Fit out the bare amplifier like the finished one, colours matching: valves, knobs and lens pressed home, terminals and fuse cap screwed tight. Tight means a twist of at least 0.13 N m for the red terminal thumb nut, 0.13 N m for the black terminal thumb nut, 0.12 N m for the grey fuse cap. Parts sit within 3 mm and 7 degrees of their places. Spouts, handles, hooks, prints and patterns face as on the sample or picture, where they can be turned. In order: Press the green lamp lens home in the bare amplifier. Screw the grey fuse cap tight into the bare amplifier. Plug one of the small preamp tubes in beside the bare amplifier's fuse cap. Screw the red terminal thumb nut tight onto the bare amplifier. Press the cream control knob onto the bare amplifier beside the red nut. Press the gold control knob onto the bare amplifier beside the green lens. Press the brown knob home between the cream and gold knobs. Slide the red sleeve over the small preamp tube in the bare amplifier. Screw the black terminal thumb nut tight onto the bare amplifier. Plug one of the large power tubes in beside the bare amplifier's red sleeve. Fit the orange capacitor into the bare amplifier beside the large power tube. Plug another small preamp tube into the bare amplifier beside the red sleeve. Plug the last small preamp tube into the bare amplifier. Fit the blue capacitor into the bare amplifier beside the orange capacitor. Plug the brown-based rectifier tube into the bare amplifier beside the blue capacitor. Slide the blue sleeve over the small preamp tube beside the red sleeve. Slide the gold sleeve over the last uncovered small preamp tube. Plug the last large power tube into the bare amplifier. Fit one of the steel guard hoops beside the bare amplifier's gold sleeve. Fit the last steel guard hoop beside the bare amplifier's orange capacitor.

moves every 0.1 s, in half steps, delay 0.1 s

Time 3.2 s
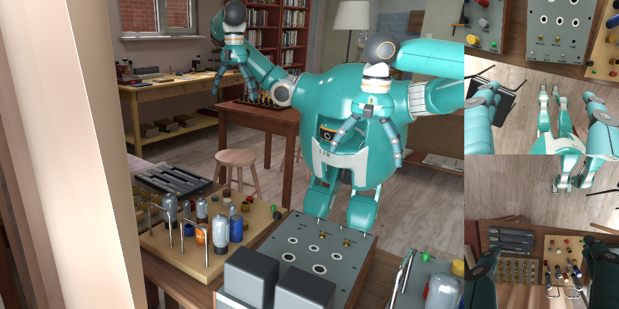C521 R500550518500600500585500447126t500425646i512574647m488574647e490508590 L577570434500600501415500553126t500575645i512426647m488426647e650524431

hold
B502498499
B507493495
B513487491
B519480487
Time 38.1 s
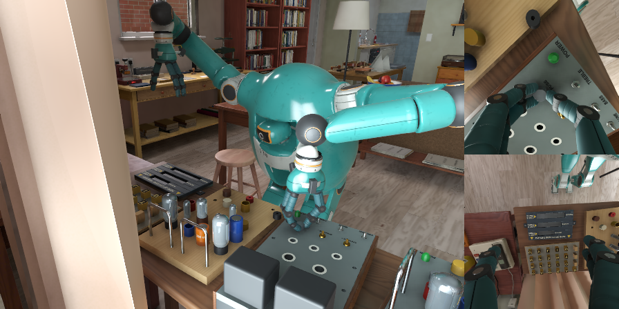C521 R444550531500600500575500433126t500425646i512574647m488574647e447508604 L541612425498600501598501520009t500514645i512487646m488488646e615537418

hold
hold
L500500500500512500500t500469482m500523489
L500500500500522500500t500474486i500522490m500518491
L500500500500516500500t500475487i500521490m500517492
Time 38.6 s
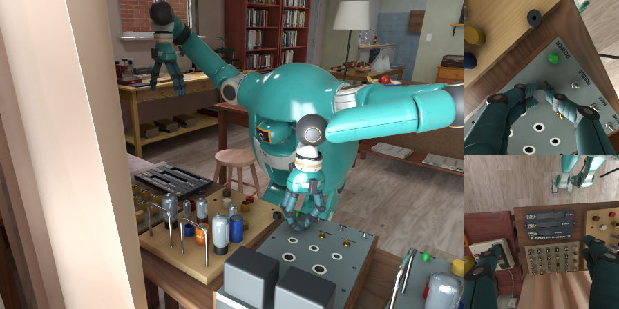C521 R444550531500600500575500433126t500425646i512574647m488574647e447508604 L541612425498600501599501515009t500514645i512487646m488488646e615537418

Lt500472485i500523489m500520490
Lt500469482i500526487m500522489
Lt500468481i500527486m500524488
L500500500500502500500
L500500500500512500500
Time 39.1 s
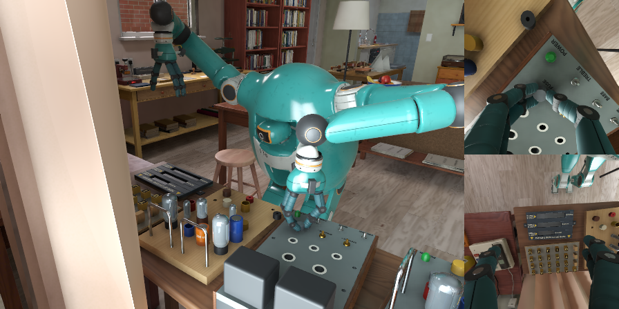C521 R444550531500600500575500433126t500425646i512574647m488574647e447508604 L541612425498600501599502510009t500514645i512487646m488488646e615537418

L500500500500520500500
L500500500500516498500
hold
hold
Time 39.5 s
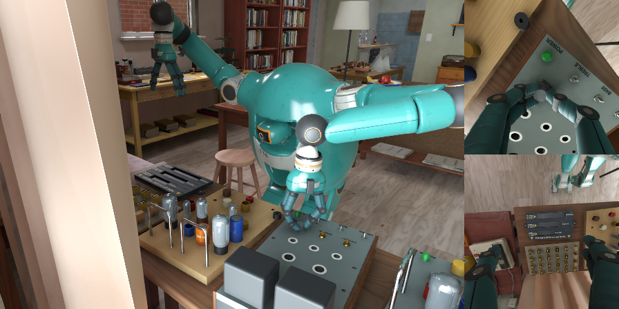C521 R444551531500600500575500433126t500425646i512574647m488574647e447508604 L541612425499600501600501501009t500514645i512487646m488489646e615537418

L500500500500498500500t500475487i500521490m500518491
L500500500500496500500t500491497i500508498m500506498
L500500500500498500500t500501500i500499500m500499500
L500500500500500500500t500502500i500498500m500498500
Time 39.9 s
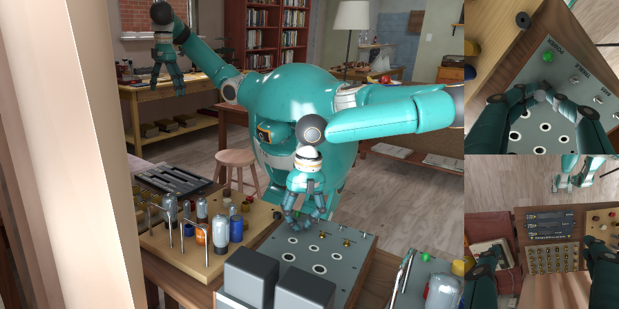C521 R444550531500600500575500433126t500425646i512574647m488574647e447508604 L541612425499600501600501504011t500515645i512486647m488488646e615537418

Lt500503500i500497500m500497500
L500500500t500504500i500497500m500496500
L498490502500498500500t500507500i500493500m500492500
L497478503500492500500i500493500m500491501
L484464510500476502500t500503500i500496500
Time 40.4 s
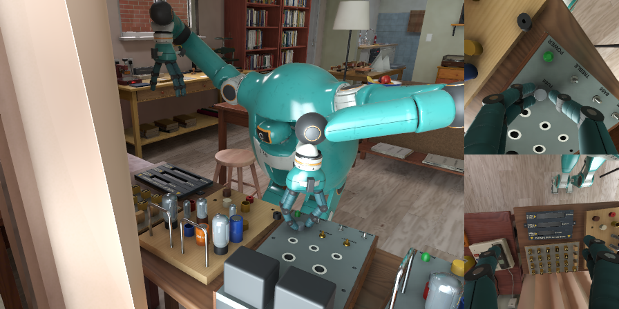C521 R444550531500600500575500433126t500425646i512574647m488574647e447508604 L541610425499600501600501506026t500522646i512479647m488480646e615536418

L467456519498460502500m500497500
L451466529498444502500e451486490
L442480535500434502500m500501500e434490488
L436492536500430502500e426496487
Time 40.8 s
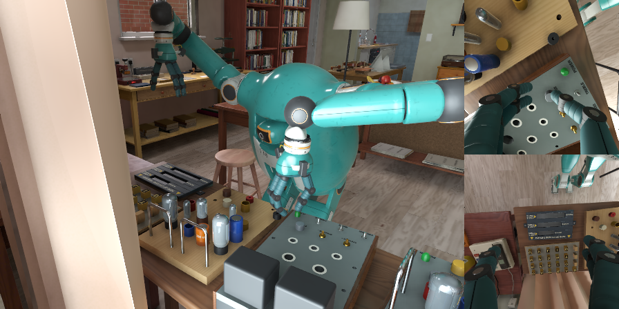C521 R444550531500600500575500433126t500425646i512574647m488574647e447507604 L531603431498600500590502544028t500523646i512478647m488478646e605534416

L436500536498428502500e424498490
L437504538498428502500e419498495
L437502538498428502500
L438502536498428500500
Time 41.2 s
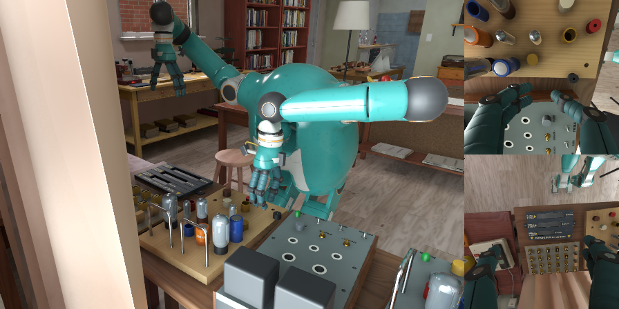C521 R444551531500600501575500433126t500425646i512574647m488574647e447508604 L519603438498600497560504580028t500523646i512478647m488478647e592533415

L438502536498428500500
L436510536498428502500
L440518535498432502500
L454536526498446500500
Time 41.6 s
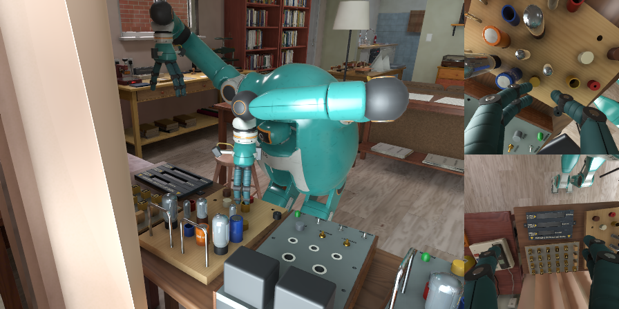C521 R444550531500600500575500433126t500425646i512574647m488574647e447508604 L505604446500600495510505599028t500523646i512478647m488478647e574534416

L473552516498464500500e455518510
L487548507500482500500
L497532503
L500518500
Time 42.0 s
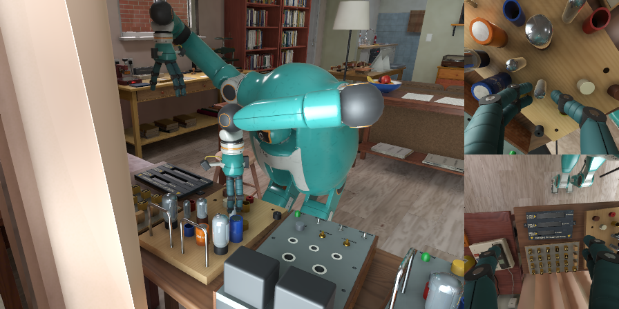C521 R444550531500600500575500433126t500425646i512574647m488574647e447508604 L500614449502600494487506599028t500523646i512478647m488478647e563538418

hold
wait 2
L500498498t500495500i500506500m500505500
hold
L500500498t500495500i500506500m500505500
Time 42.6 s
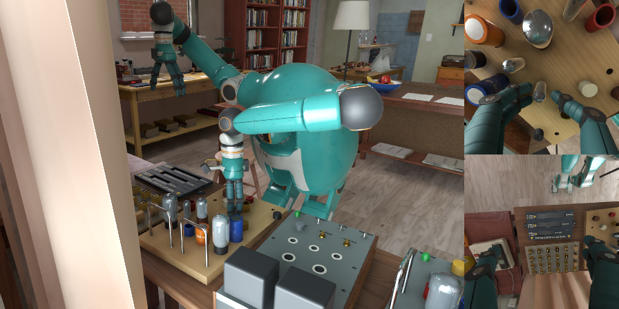C521 R444550531500600500575500433126t500425646i512574647m488574647e447508604 L500615449502600494488506599024t500521646i512480647m488480647e563539418

Lt500495500i500506500m500505500
Lt500495500i500506500m500505500
Lt500495500i500506500m500505500
Lt500495500i500506500m500506500
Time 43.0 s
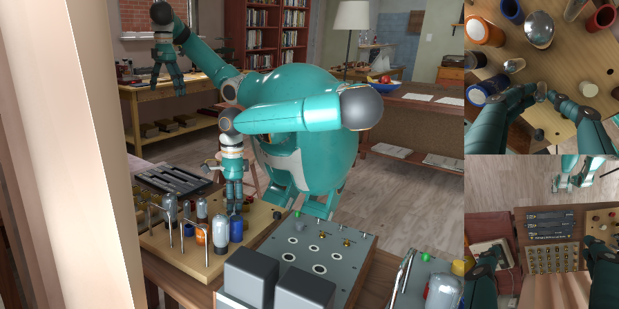C521 R444550531500600500575500433126t500425646i512574647m488574647e447508604 L500615449502600494488506599013t500515646i512486647m488486647e563539418

Lt500498499i500502499m500501499
Lt500486494i500511495m500510496
Lt500475486i500520490m500519491
Lt500467479i500527485m500526486
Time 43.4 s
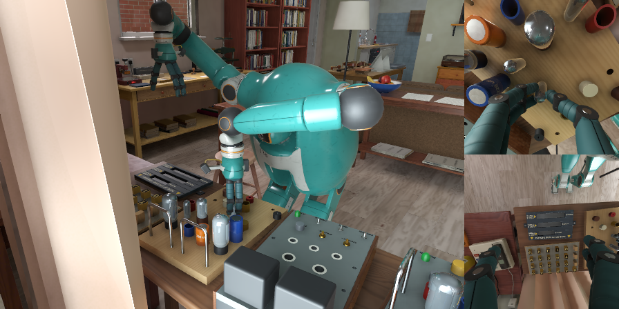C521 R444550531500600500575500433126t500425646i512574647m488574647e447508604 L500615449502600494488506599010t500514646i512488647m488487647e563539418

L500498500m500525487
L502488500t500469481i500527486m500525487
L503474497500496500500
L512458487500486500500t500470482
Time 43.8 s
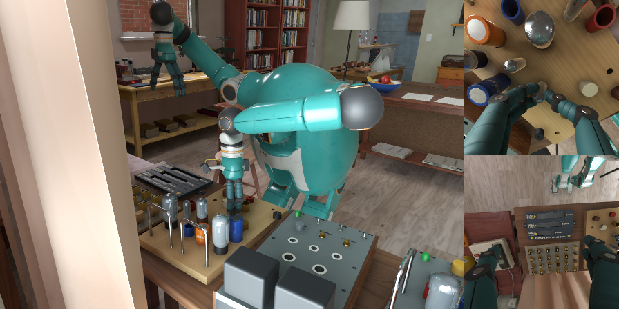C521 R444550531500600500575500433126t500425646i512574647m488574647e447508604 L500613449502600494487506599006t500512644i512489646m488488646e564538418

L525446472498474500500
L547452451500460500500
L562466436500446500500
L570482426500440500500e584482492
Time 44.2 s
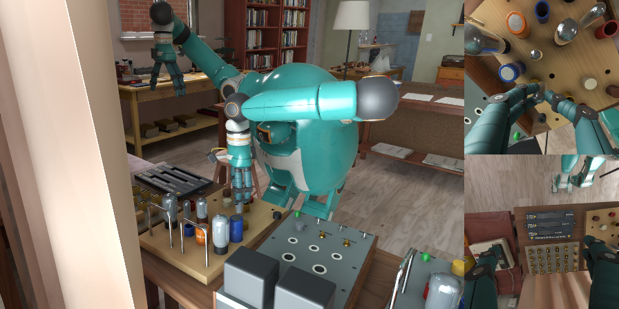C521 R444551531500600500575500433126t500425646i512574647m488574647e447508604 L507603441503600495464506593006t500512644i512489646m488488646e577533416

L571490423500440500500
L570492426500440500500
L570494428500440498500
L565496433500446498500
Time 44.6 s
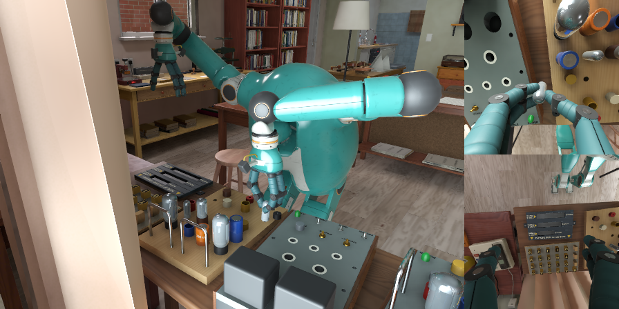C521 R444551531500600500575500433126t500425646i512574647m488574647e447508604 L521601426505600496430506571006t500512644i512489646m488488646e591531415

L553500444500454500500
L537506461500468500500
L518510480500484500500
L507508492498494498500
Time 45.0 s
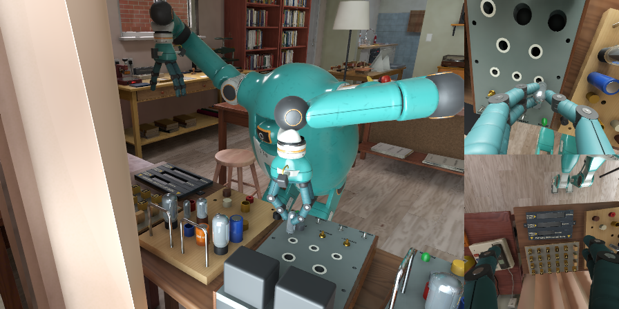C521 R444550531500600500575500433126t500425646i512574647m488574647e447508604 L532601414506600498410506543006t500512644i512489646m488488646e603532416

L502504498
hold
hold
hold
L496502501497500497500
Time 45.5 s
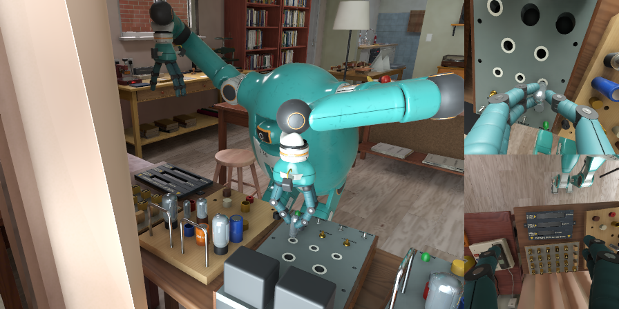C521 R444550531500600500575500433126t500425646i512574647m488574647e447508604 L533602413507600498409507541006t500512644i512489646m488488646e604532416

L496506501497500495500
L498510500
L500512500
L500512500
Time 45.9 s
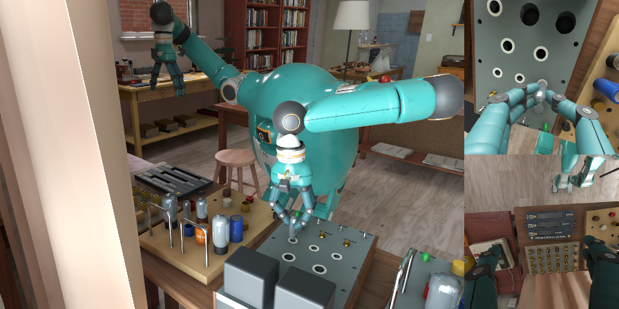C521 R444551531500600500575500433126t500425646i512574647m488574647e447508604 L533603413509599496409510541006t500512644i512489646m488488646e602533416

L500510500
L500510500
L500512500
L500512500
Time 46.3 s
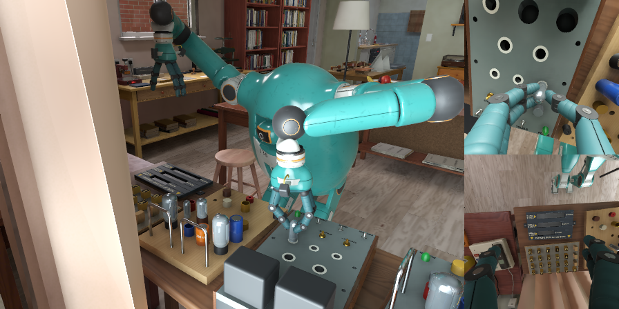C521 R444550531500600500575500433126t500425646i512574647m488574647e447508604 L533606413509599496409510541006t500512644i512489646m488488646e601534416

L500516500e494500499
L500520500e494500499
L500524500
L500528500
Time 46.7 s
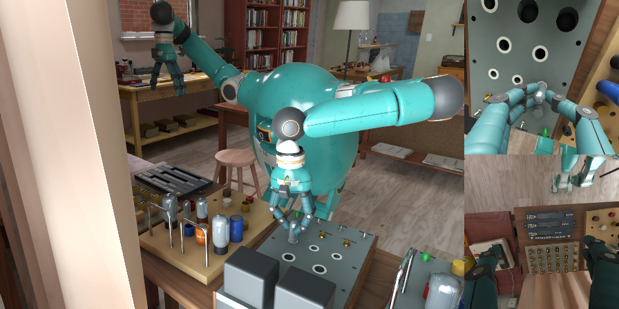C521 R444550531500600500575500433126t500425646i512574647m488574647e447507604 L533606413509599496409510540006t500511644i512489646m488488646e601533416

L500532500
L500502498
hold
hold
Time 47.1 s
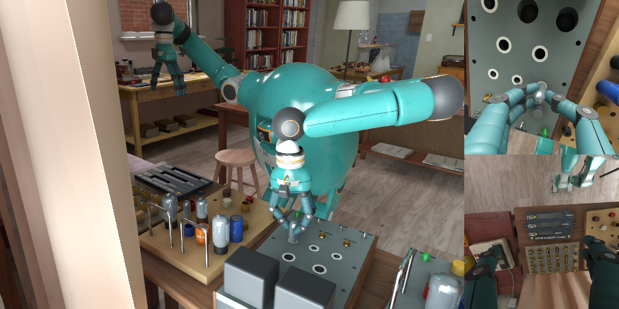C521 R444551531500600500575500433126t500425646i512574647m488574647e447508604 L533606413510599496409510540006t500511644i512488646m488488646e601533416

R500500500
hold
hold
L500502500
L500500500
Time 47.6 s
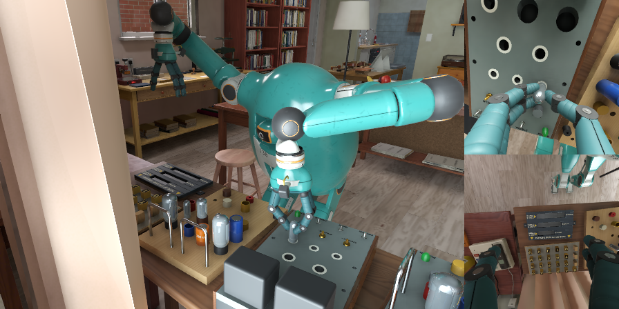C521 R444551531500600500575500433126t500425646i512574647m488574647e447508604 L533606413509599496409510541006t500511644i512488646m488488646e601533416

R500500500
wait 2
L500502500t500484492i500514494m500513495
Lt500499500i500501500m500501500
Lt500501500i500499500m500499500
L500504500t500502500i500498500m500497500
Lt500503500i500497500m500497500
L500502500t500509500i500491500m500492500
L500492500t500512500i500488499m500489500
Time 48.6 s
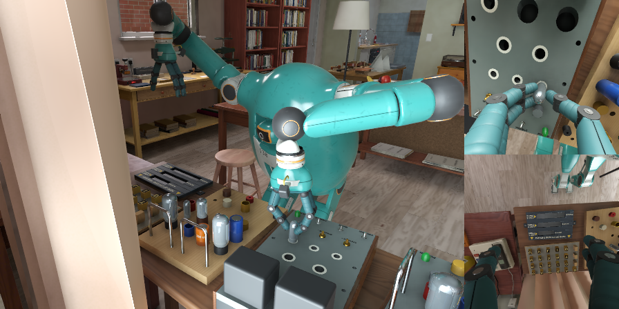C521 R444551531500600500575500433126t500425646i512574647m488574647e447508604 L533606413509599496409510540012t500514644i512486647m488485646e601533416

L498478502t500508500m500490500
L495460513500492500500t500504501i500496500m500495500
L491452533500484500500m500499501
L479468562500470502500
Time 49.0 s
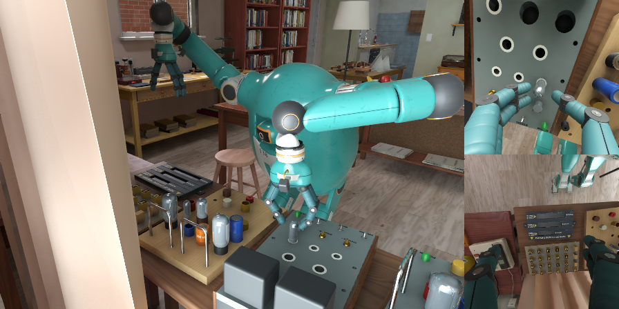C521 R444551531500600500575500433126t500425646i512574647m488574647e447508604 L532602414509599496408510538032t500524645i512475646m488475646e601532416

L471492586502458502500i500501500m500501500
L466506597503454503500e455488499
L466512599501454504500e449488501
L466512599500452502500e441488502
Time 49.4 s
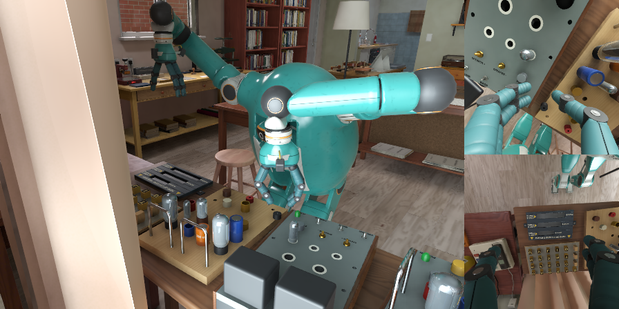C521 R444551531500600500575500433126t500425646i512574647m488574647e447507604 L527598431509600499401509512032t500525646i512476647m488476647e595529416

L468512599500452502500
L466512599501452504500
L466518597501452504500
L469530593501454504500
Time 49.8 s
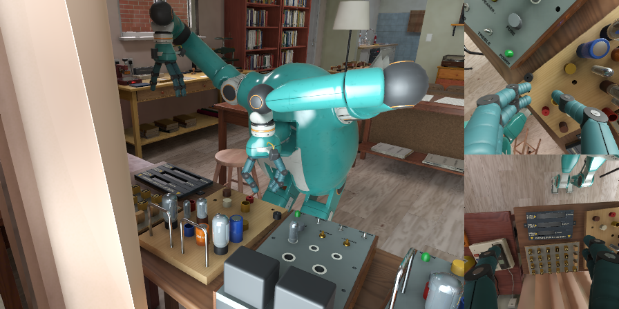C521 R444551531500600500575500433126t500425646i512574647m488574647e447508604 L519601456506600502404507472032t500525646i512476646m488476646e576527418

L471542586501456504500
L478554568500464502500
L483558547500474502500e442522515
L493548524500486502500
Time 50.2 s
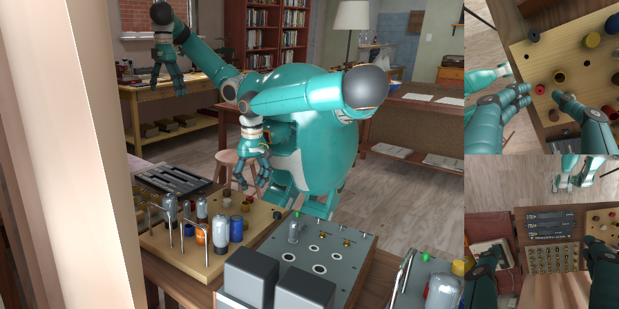C521 R444551531500600500575500433126t500425646i512574647m488574647e447508604 L514609472504600503415505448032t500525646i512476646m488476646e564530420

L498532509500492500500
L500516502
hold
hold
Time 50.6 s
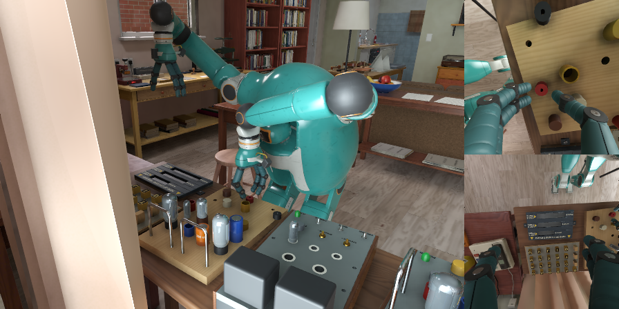C521 R444551531500600500575500433126t500425646i512574647m488574647e447507604 L513617475504600503419505441032t500525646i512476646m488476646e558533421

hold
L500506498
L500512498
L500516498
L500518500
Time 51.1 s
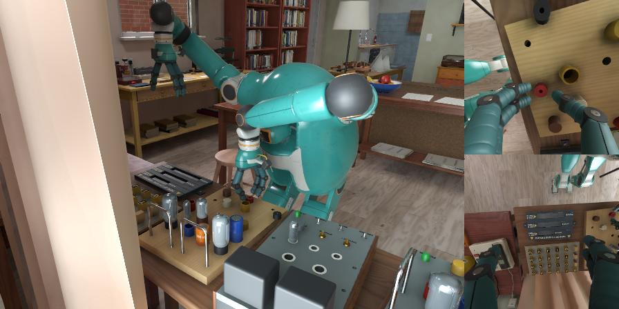C521 R444551531500600500575500433126t500425646i512574647m488574647e447507604 L513619475504600503419505441032t500525646i512476646m488476646e558534421

L500514500500500502500
L500508500
hold
hold
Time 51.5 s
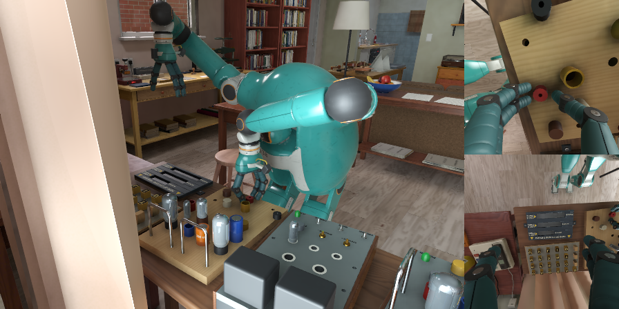C521 R444551531500600500575500433126t500425646i512574647m488574647e447507604 L513621475503600503419504441032t500525646i512476646m488476646e558536421

hold
Lt500495500i500505500m500505500
hold
Lt500495500
Lt500495500i500505500m500505500
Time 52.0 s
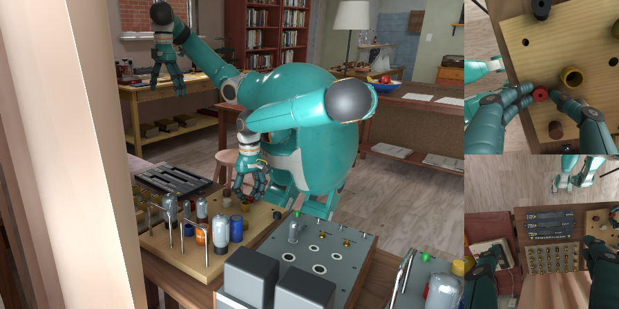C521 R444551531500600500575500433126t500425646i512574647m488574647e447507604 L513621475503600503419504441023t500520646i512480646m488480646e558536421

Lt500495500i500505500m500505500
Lt500495500i500505500
Lt500495500i500505500m500505500
Lt500499500i500501500m500501500
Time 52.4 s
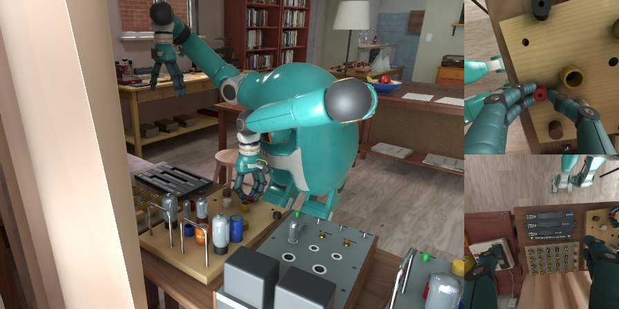C521 R444551531500600500575500433126t500425646i512574647m488574647e447507604 L513621475503600503419504441015t500516646i512484647m488484647e558536421

Lt500487494i500510496m500510496
Lt500475486i500519491m500519491
Lt500467479i500526487m500526487
Lt500469481
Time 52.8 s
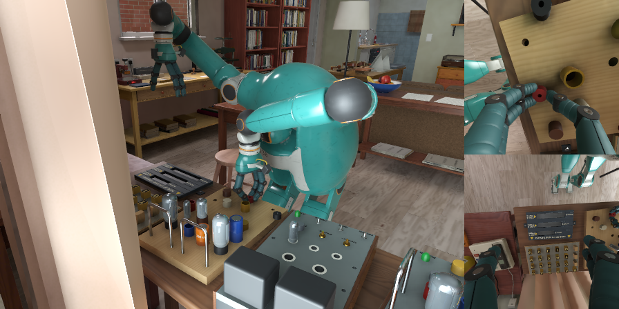C521 R444551531500600500575500433126t500425646i512574647m488574647e447507604 L513621475503600503419504441011t500513644i512485646m488485646e558536421

L500494500
L502484500500498500500t500471483
L506466490500488500500
L516448478502476500500
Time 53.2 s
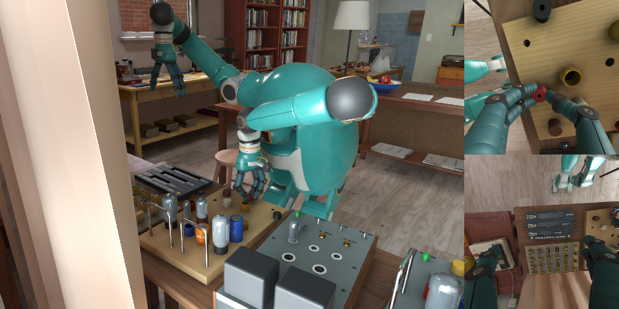C521 R444551531500600500575500433126t500425646i512574647m488574647e447507604 L513619475503600503420504440010t500513644i512485646m488485646e559535421

L532444460500460500500
L551452440500444500500e597464485
L559466424500432500500e617474485
L564480419502428498500e621490490
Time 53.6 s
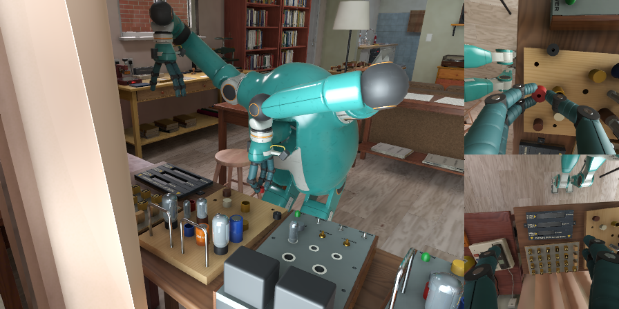C521 R444551531500600500575500433126t500425646i512574647m488574647e447507604 L521608464501600504446504416010t500513644i512485646m488485646e574528418

L566490418502426498500e618496499
L566494418500426498500
L566496418500426500500
L566498418500426500500
